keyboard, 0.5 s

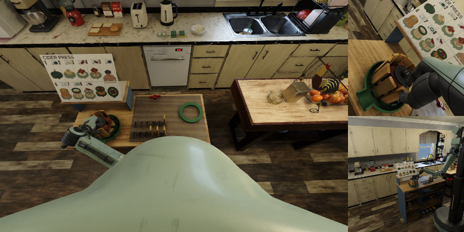R -476 762 337, 13 99 12, -40 -6 92, 0, tips 19 44 148, 22 68 150, 8 54 76, -14 52 67. Base. Camera 1743, 0 87 50, 100 0 0

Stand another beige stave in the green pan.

> f17 w1 thumb -1 -7 2 index -2 7 2
